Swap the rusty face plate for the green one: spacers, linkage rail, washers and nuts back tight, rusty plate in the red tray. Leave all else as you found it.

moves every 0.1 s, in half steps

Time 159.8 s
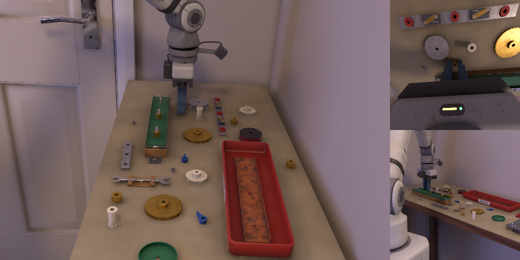C528 R495609483500600501503501400013e435499436

hold
hold
R500498500
R500488500
R500474500
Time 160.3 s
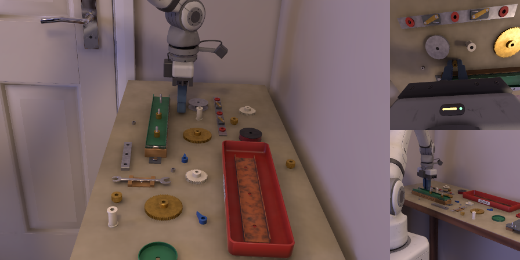C528 R495608483500600500503500400012e434498436

R498456499
R496442500
R478438498
R456444495
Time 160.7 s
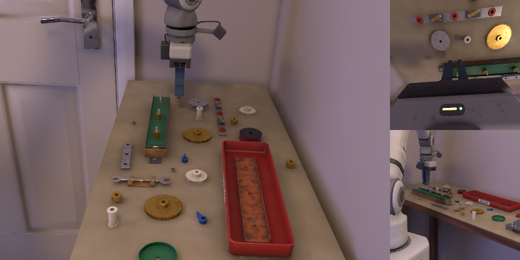C528 R492596483500600501503501400012e430494433

R442466494
R444488495
R463508498
R484518499
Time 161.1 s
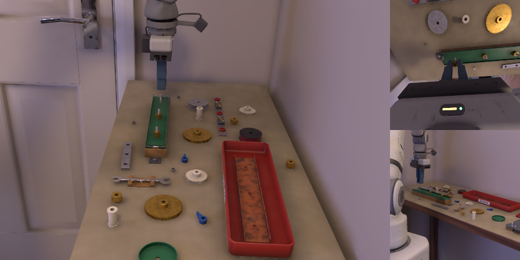C528 R483594482500600500503500400012e423488430

hold
hold
hold
R500500500
hold
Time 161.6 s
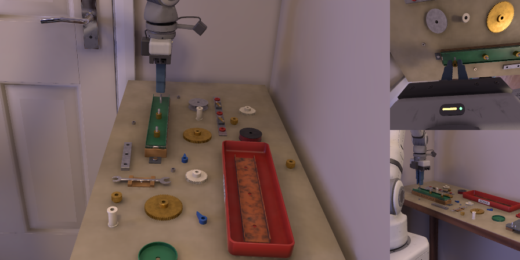C528 R482596482500600500503500400012e423489430

R500504500
R501508498
R501512498
R500512500
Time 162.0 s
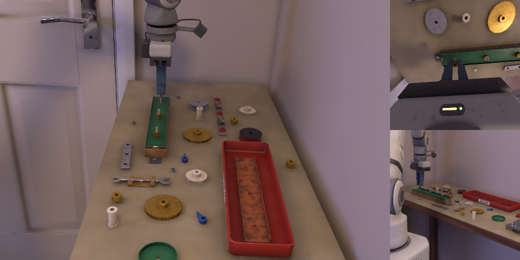C528 R482597482500600500503500400012e423489431

R498510499
R498510499
R500510500
R500512500
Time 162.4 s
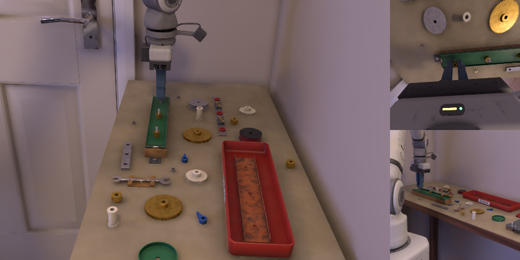C528 R482600482500600501503501400012e424490431

R500512500
R500510500
R500510500
R500510500
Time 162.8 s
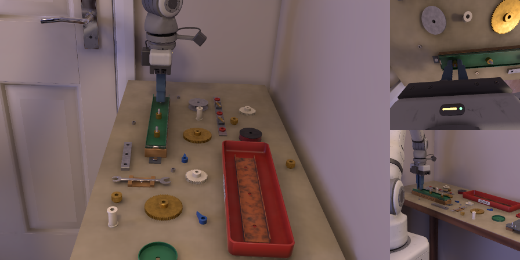C528 R482602482500600500503500400012e425491432

hold
hold
hold
R500500500500500500514
hold
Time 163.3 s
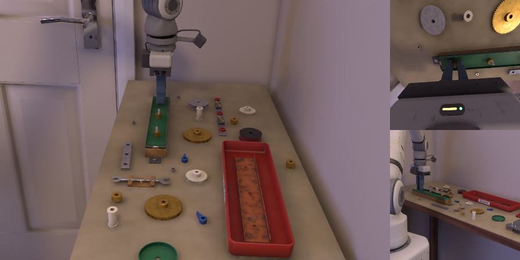C528 R482603482500600500503500400012e425491432

hold
hold
hold
hold
R500492500
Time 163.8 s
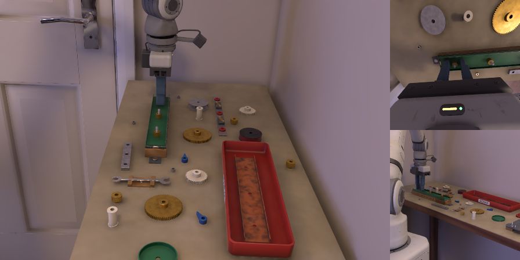C528 R482603482500600500503500400026e425491432

R500476500
R506462499500482500500
R517452499500450500500
R545460500500420500500
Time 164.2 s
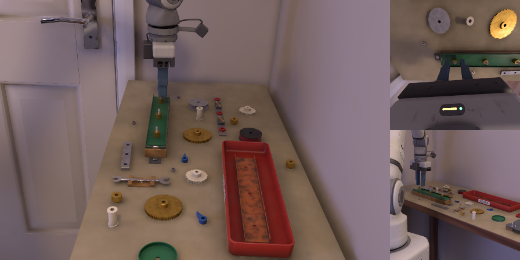C528 R483597482500600500512500401026e424489431

R577480499498402499500
R598498498498392499500
R603502499501388498500
R598500498501392498500
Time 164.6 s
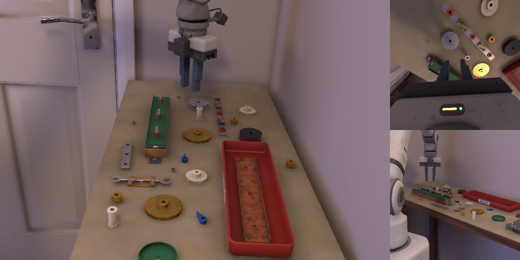C528 R502594482500600500581500441026e434497432

R591500499501400498500
R571504500500418500500
R545508500500442500500
R522506500499466497500
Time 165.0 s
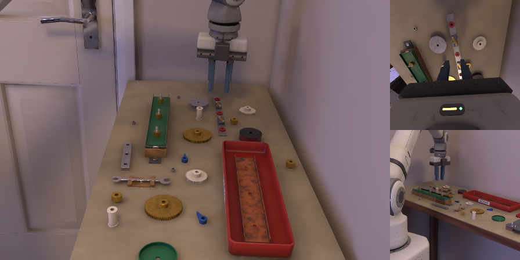C528 R517594482499600500600501496026e444506434

hold
R502500501500496500500
R500500500
hold
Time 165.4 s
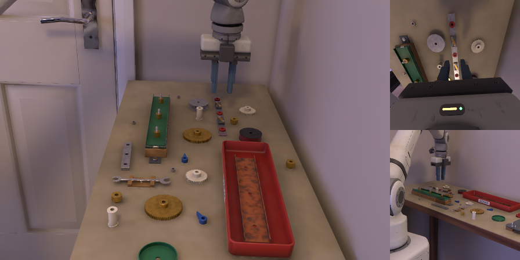C528 R519595482499600500600501503026e445507435

hold
hold
hold
R500514500
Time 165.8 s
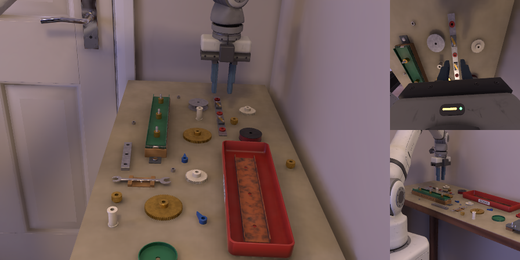C528 R519595482500600500600500503026e445507435

R499530502
R499554502
R499564502
R500560500
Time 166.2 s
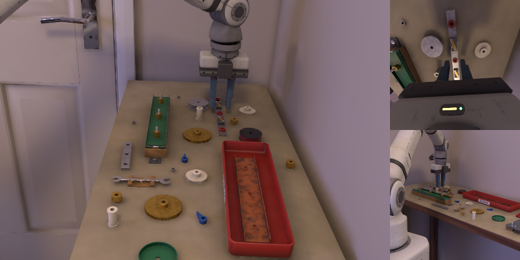C528 R518606482499600500600501503026e447510436

R500542500501500498500
R498522499
hold
hold
R500502500500500500474
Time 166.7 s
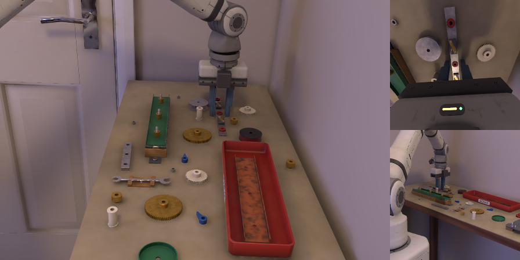C528 R518610482500600500600500503026e448512437

hold
hold
hold
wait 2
R501494498
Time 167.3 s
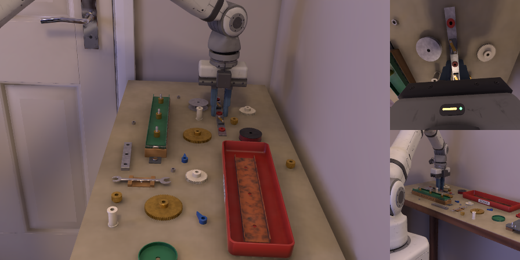C528 R518610482500600500600500503018e448512437

R501480498
R500462500
R500448500
R493440496
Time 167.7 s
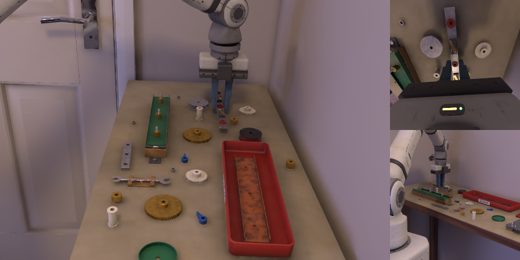C528 R519604482500600500600500503018e447509436

R481434488
R462444478
R439470466
R424492456
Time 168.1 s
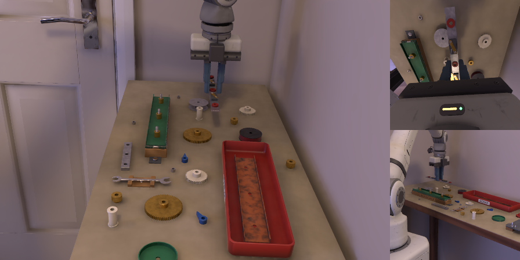C528 R513594479500600501600500503018e439499431

R419498453
R420498451
R420498451
R423498453
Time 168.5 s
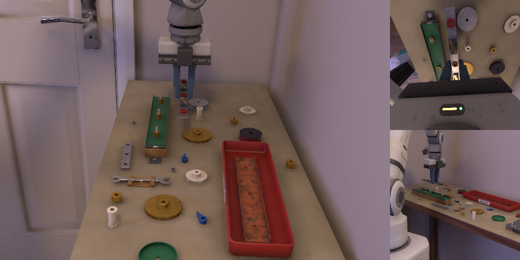C528 R494594467501600501600499503018e427488424

R427498458
R447506468
R475516484
R493520496
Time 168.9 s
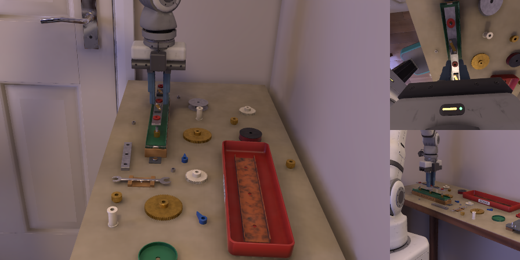C528 R483594461500600501600500503018e420483419

hold
hold
hold
hold
hold
